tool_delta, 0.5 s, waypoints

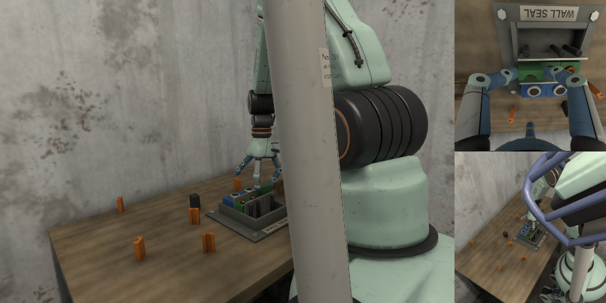R 87 306 802, -4 100 -4, -99 -5 -16, 97, tips 0 -29 146, 25 15 148, -97 56 127. Base. Camera 397, -1 24 97, 100 6 0

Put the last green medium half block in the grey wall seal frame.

R498500518499499500485t500505498i494492497m500500500
